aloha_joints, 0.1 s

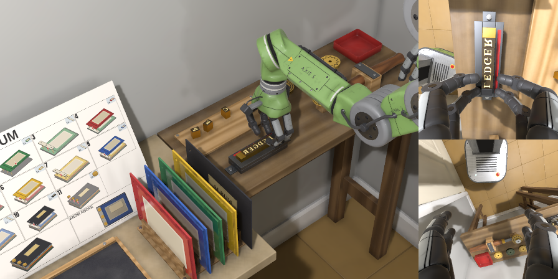R joints -42 -47 93 68 115 154 66, 318 13 241, 0 0 -100, 0 100 0, 126, tips 18 -74 147, 18 74 147, -18 74 147, -18 -74 147. L joints 20 -8 40 62 34 -114 -143, 453 351 40, -2 7 -100, 95 33 0, 26, tips 18 21 130, 18 -21 130, -18 -22 147, -18 21 147. Torso joints 814. Base. Camera -685 804 1210, 70 -19 -69, -30 -95 -5
[0.346, -0.142, 0.692, 1.080, 0.589, -1.996, -2.501, 0.21, 0.018, 0.021, 0.130, 0.018, -0.021, 0.130, -0.018, -0.022, 0.147, -0.018, 0.021, 0.147, -0.726, -0.813, 1.628, 1.194, 1.998, 2.693, 1.154, 1.00, 0.018, -0.074, 0.147, 0.018, 0.074, 0.147, -0.018, 0.074, 0.147, -0.018, -0.074, 0.147, 0.814, 0.000, 0.000, 0.000]

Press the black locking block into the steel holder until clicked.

[0.345, -0.150, 0.703, 1.087, 0.596, -2.010, -2.494, 0.21, 0.018, 0.021, 0.130, 0.018, -0.021, 0.131, -0.018, -0.022, 0.147, -0.018, 0.021, 0.147, -0.726, -0.813, 1.628, 1.195, 1.998, 2.693, 1.154, 1.00, 0.018, -0.074, 0.147, 0.018, 0.074, 0.147, -0.018, 0.074, 0.147, -0.018, -0.074, 0.147, 0.814, 0.000, 0.000, 0.000]
